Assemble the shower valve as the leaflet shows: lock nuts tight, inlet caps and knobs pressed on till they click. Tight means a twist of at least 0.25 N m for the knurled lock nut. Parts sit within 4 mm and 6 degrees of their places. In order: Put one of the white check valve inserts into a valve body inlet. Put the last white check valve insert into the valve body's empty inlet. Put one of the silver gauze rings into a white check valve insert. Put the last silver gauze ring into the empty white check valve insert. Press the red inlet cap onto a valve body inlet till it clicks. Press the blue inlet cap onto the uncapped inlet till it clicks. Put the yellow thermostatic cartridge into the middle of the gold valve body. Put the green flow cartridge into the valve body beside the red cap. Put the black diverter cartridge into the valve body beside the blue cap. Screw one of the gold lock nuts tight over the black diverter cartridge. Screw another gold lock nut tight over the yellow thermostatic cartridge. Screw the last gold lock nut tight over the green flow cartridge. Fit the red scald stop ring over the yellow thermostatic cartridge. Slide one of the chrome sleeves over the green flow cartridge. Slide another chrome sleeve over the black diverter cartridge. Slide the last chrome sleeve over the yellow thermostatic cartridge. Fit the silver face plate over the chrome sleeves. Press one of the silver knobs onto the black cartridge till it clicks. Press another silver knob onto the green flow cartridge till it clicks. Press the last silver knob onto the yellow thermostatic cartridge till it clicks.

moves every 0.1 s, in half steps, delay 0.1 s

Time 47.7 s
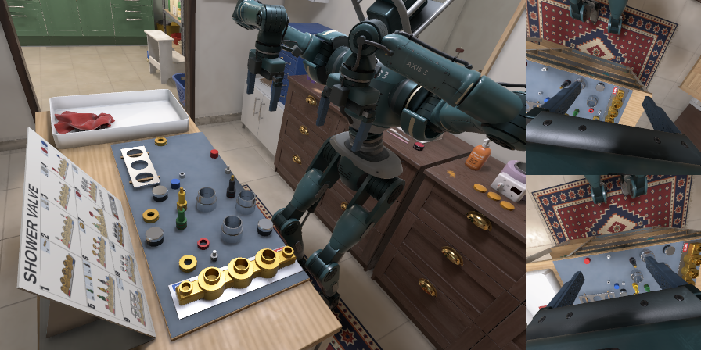C536 R510593462500600500554500416110e495549534 L554585408499600500554500416110e617548370

hold
B501502500
B505506500
B510511500
B515517499
B519522499
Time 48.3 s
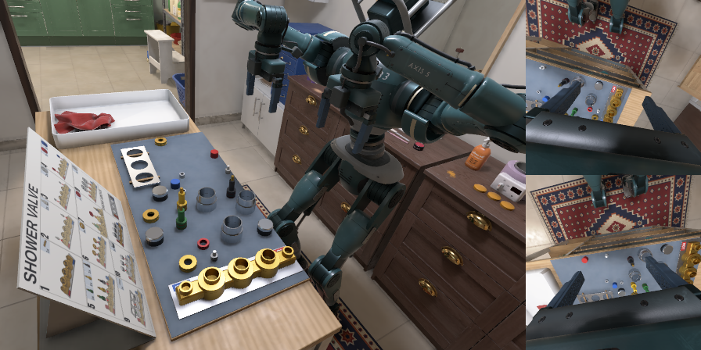C536 R510593458500600500554500416110e495549531 L554584404499600499554500416110e617548367

B523527499
B527531500
B529533499
B531535499
B531536499
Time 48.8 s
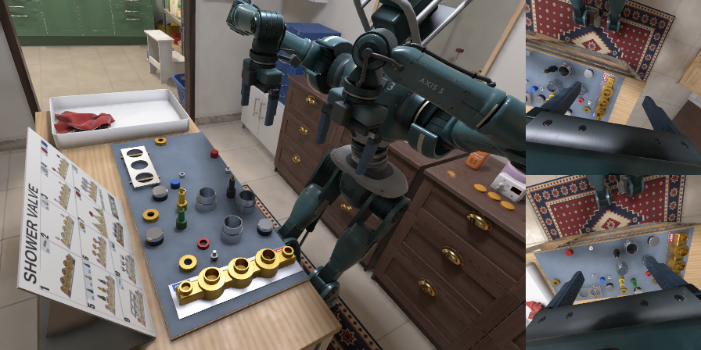C536 R507593438500600500554500416110e492549512 L550585383499600500554500416110e614548348

B531537499
B531536499
B530534499
B527531499
B524528499
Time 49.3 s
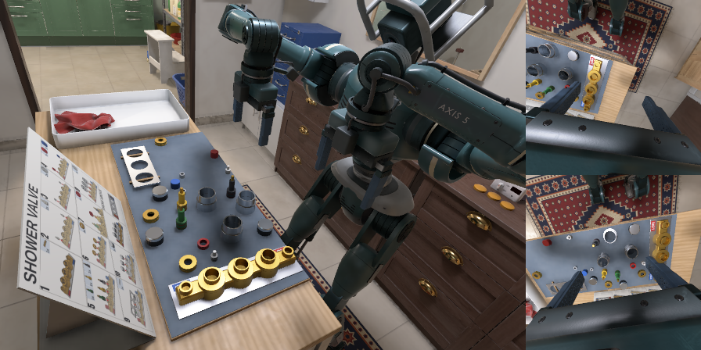C536 R503593413500600500553500415110e488549488 L546585358499600500553500415110e609548323

B520524499
B516519500
B512513500
B507507500
hold
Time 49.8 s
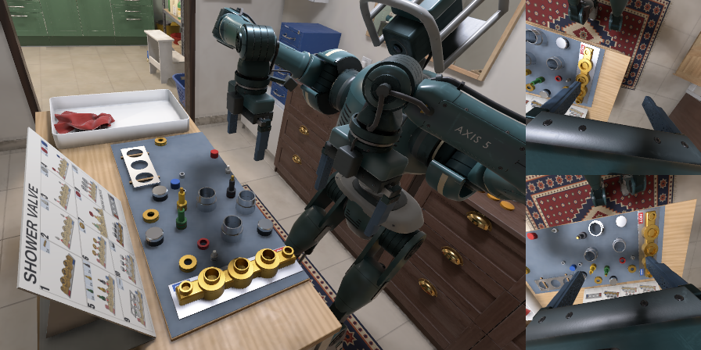C536 R501593400500600500553500415110e486549473 L544585345499600500553500415110e607548307

hold
hold
hold
hold
R496514521500500500460 L482516509500500500460
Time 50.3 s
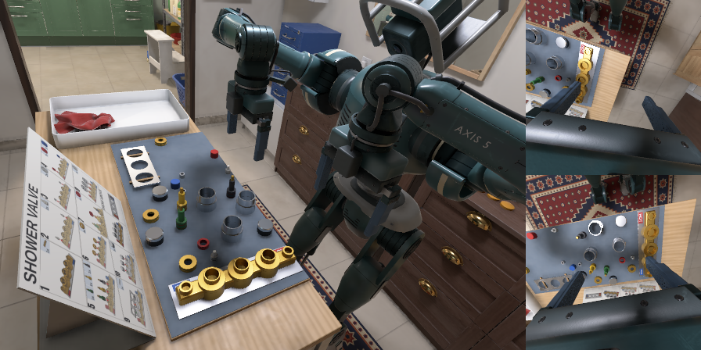C536 R501593400500600500553500415110e486549472 L544585345499600500553500415110e607548307

R492530546500500500460 L461534518500500500460
R487546570500502500460 L440552530500502500460
R484556584500502500460 L427564537500502500460
R485560591500502500460 L424570539500502500460
R484560593501502498460 L424570539500502500460
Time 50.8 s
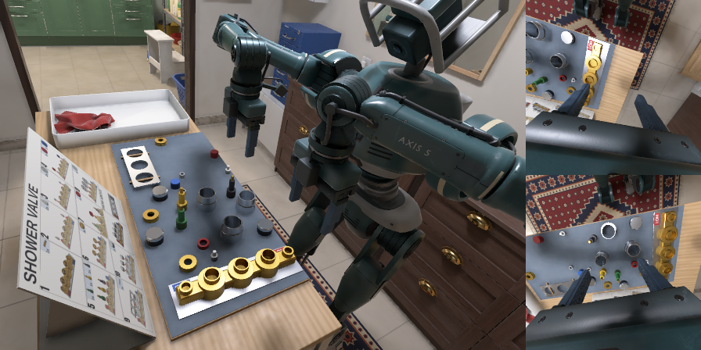C536 R498605418499600500552500415074e485558491 L528598353500600500552500415072e590551310

R485560591501502498460e523536600 L422570539500502500460e423520532
R485560591500502500460 L420570538499502502461e424522538
R487560592500502500468 L420568538499502502500e427528541
R485560591500504500500 L422570539e430536545
R483560590 L422570539502504501500e431538550
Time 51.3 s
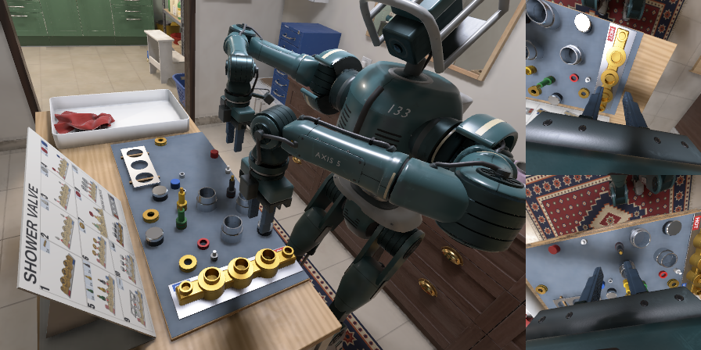C536 R494622442500600499550500413029e494568517 L507617363500600500551500414027e570558321

R485564587500502500500 L423572537
R488572575 L431578534499502502500
R491578561500502500500 L441586528499502502500
R493578539 L459588519
R495572522502502501500 L477582510499502502500
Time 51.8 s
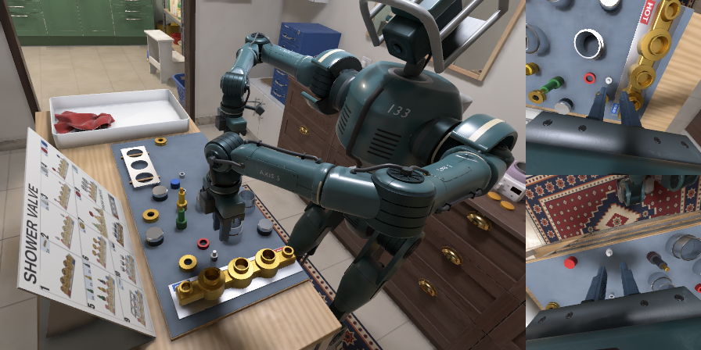C536 R491639460500600499549499413024e506575532 L492636371501600500549500413024e557569333

R497554510 L489562503
R499534502500502500500 L496538500e497516505
R500514500 L498518499e499500502
L500506500
R500500500
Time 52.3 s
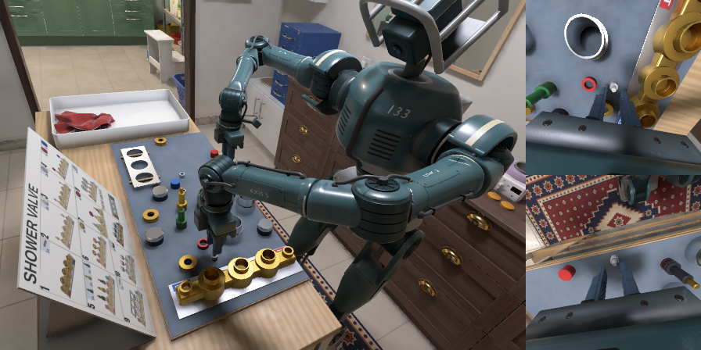C536 R491649462500600500548500412024e507577533 L489648372500600499548500412024e554576337

hold
hold
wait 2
L501516498
L503530499
L503530499
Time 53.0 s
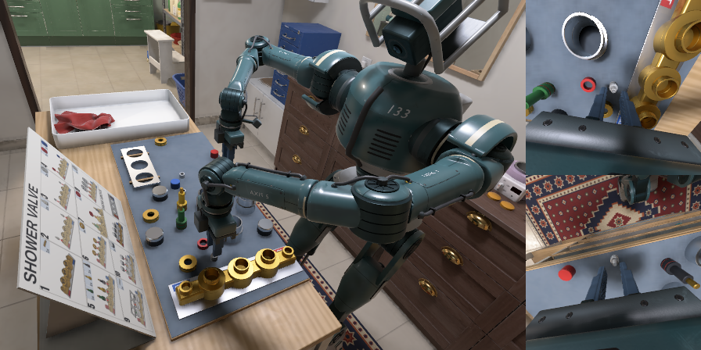C536 R491649462500600500548500412024e507577533 L490650371500600499548500412024e554577337

L500518500500500500476
L500510500
L500506500
hold
hold
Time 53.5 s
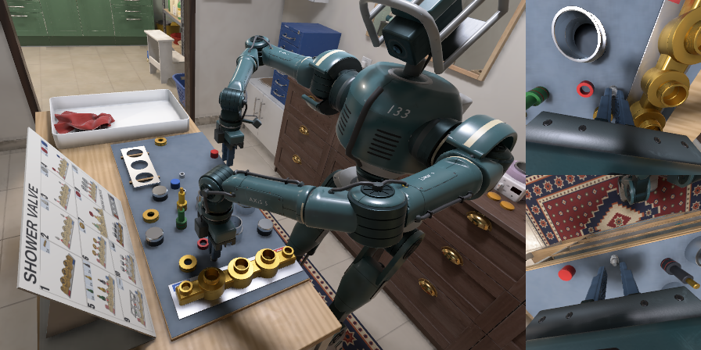C536 R491649462500600500548500412024e507577533 L490654372500600500548500412008e554579337

hold
L499480497
L498458495
L495446488
L491448482
L488456471
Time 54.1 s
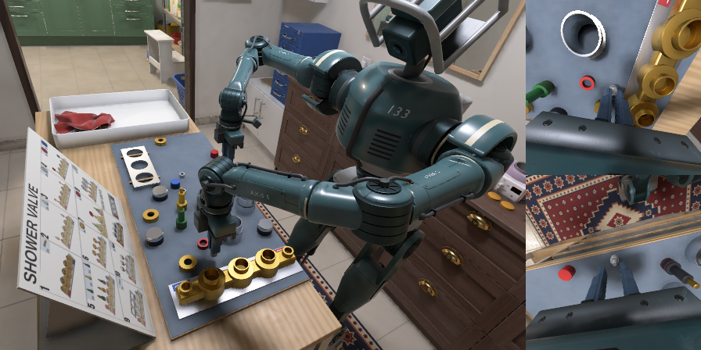C536 R491649462500600500548500412024e507577533 L489646370499600499548500412008e554576336

L483464462
L477472452
L475478444
L470486435e500496504
L469492430e491498513
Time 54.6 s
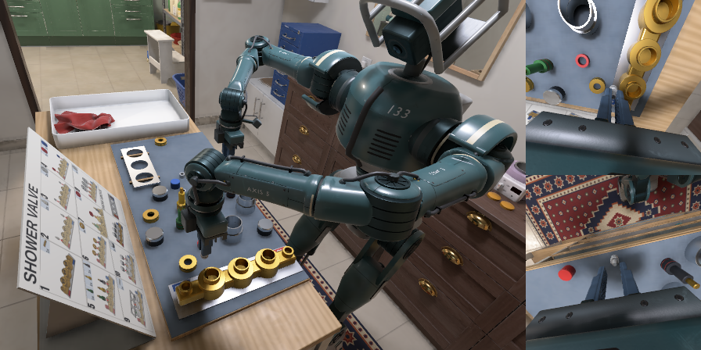C536 R491649462500600500548500412024e507577533 L484637359500600500548500412008e555573335

L472502436
L478514451
L486522470
L494522486
L497512496
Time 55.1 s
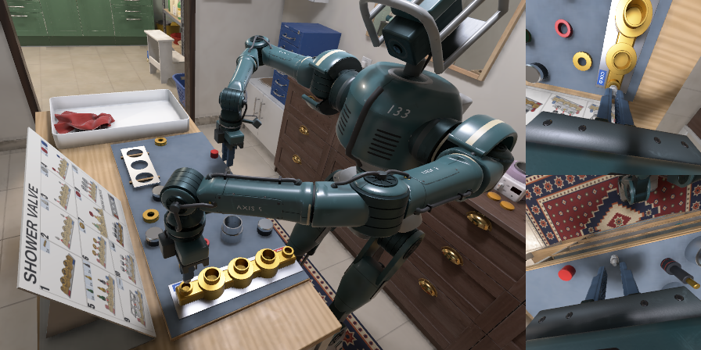C536 R491649462500600500548500412024e507577533 L478639345500600500548500412008e553575339

hold
hold
hold
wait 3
R504514497 L500504500
R506528496 L500510500
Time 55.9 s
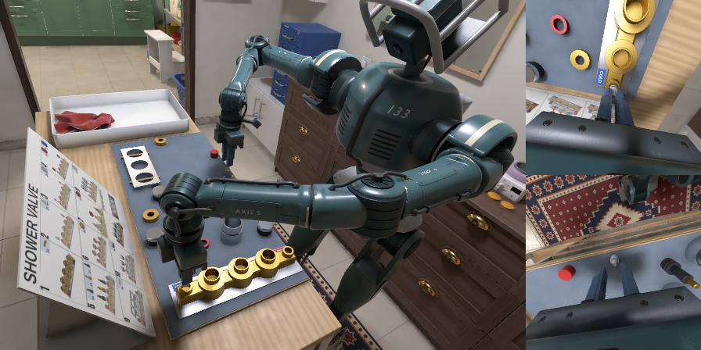C536 R491649462500600500548500412024e507577533 L478640345500600500548500412008e552576339

R505528498 L499516502
R503520499500500500476 L499518502
R501510498
R501504498 L500504500
R500502500
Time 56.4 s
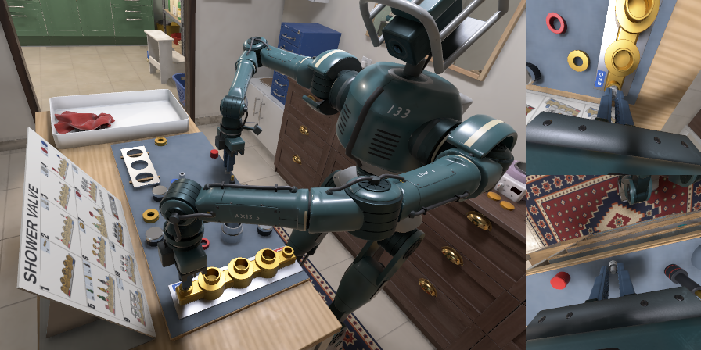C536 R492655461500600500548500412012e506578531 L478644345500600500548500412008e552578340

hold
hold
L500512500
L500522500
L500518500
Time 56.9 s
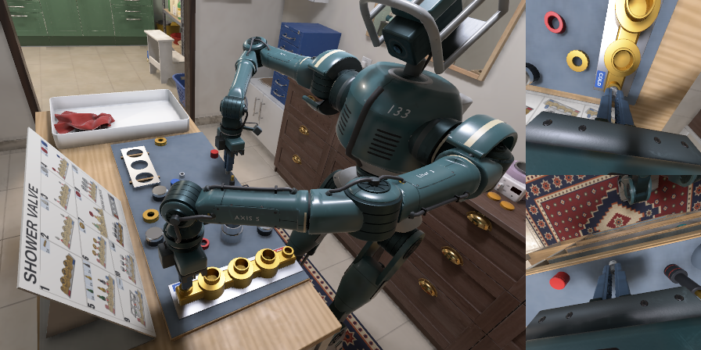C536 R492655461500600500548500412007e506578531 L478645345500600500548500412008e552579340

R500498500 L500504500500500500516
R500478500
R500450500 L501500498
R500420496 L501496498
R503406490 L500492500
